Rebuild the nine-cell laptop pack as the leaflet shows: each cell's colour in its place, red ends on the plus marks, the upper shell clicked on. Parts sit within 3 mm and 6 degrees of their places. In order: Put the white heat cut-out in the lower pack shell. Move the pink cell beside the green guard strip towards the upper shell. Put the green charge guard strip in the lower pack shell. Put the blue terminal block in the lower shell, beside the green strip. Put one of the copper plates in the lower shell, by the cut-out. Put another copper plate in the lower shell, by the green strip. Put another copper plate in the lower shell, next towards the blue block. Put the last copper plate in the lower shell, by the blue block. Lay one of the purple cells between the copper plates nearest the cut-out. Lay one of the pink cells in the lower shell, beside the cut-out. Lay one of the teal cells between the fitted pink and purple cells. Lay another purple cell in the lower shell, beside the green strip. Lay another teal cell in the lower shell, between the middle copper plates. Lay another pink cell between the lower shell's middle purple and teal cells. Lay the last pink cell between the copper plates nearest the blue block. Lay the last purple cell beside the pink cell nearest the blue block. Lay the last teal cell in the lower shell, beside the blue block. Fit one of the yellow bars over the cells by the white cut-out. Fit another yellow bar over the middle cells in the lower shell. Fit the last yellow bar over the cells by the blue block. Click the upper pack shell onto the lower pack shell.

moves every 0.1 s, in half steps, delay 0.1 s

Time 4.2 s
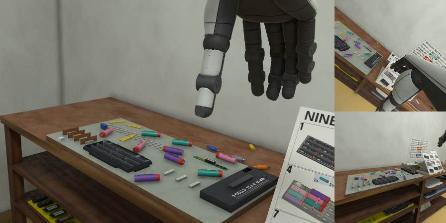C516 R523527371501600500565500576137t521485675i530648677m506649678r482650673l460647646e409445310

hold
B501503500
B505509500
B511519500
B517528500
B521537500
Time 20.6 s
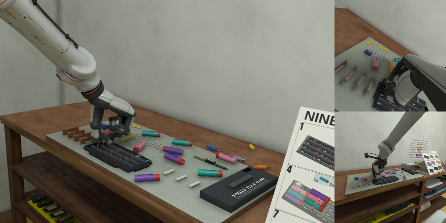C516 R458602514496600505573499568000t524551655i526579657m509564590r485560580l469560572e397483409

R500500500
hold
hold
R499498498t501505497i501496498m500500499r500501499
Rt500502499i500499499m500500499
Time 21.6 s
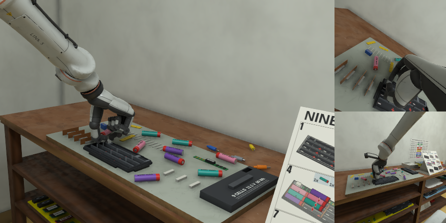C516 R458602514496600506573499568002t524549655i526580657m509564590r486560580l469560572e397483409

Rt500497500m500500508l501498505
Ri499503499m499500508r500499505l502497505
Ri500501499m499499507r500500503l501498504
Rm500500503r500500503l501498504
Rm500500503r500500503
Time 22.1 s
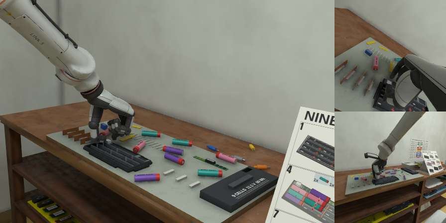C516 R458602514496600506573499568010t524544655i525589657m509562602r486557589l470555580e397483409

Rr500500503l500500502
R501496497r500500503
R502494499m500500501l500501502
R500486500
R499476498
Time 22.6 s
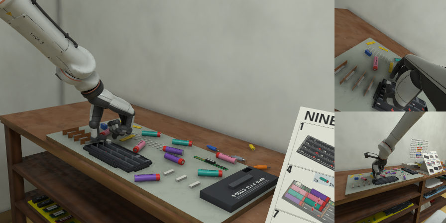C516 R458601514496600506573499568010t524544655i525590656m509562605r486557594l470555584e397483409

R499464498
R504460498
R520472495
R544484490498498501500
R572496483496496502500
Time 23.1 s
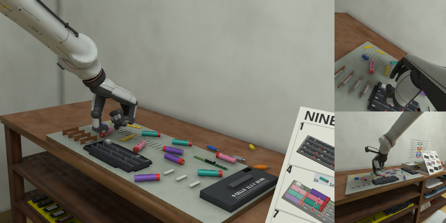C516 R461593514496600505573499568010t524544655i525590656m509562605r486557594l470555585e395482405

R592498480496498502500
R604498476495498503500
R606498475494498501500
R604498476496498500500
R601498475496498500500
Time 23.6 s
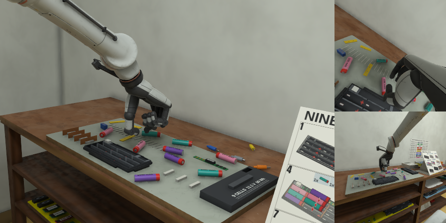C516 R486593508493600500571505570010t524544655i525590656m509562605r486557594l470555585e404484413

R606498475495496498500
R604498476495496498500
R604498476495498498500
R601498475496498500500
R601498475496498500500
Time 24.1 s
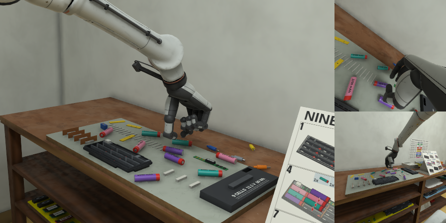C516 R515593501492600495569509572010t524544655i525590656m509562605r486557594l470555585e420490420

R602498477496498500500
R600498478495498498500
R596498478495498498500
R574498482
R548498488499500498500
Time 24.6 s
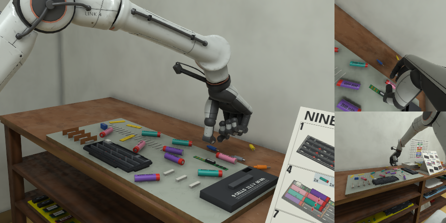C516 R542593495491599490567514573010t524544655i525590656m509562605r486557594l470555585e439501425

R522498494499500498500
hold
hold
hold
hold
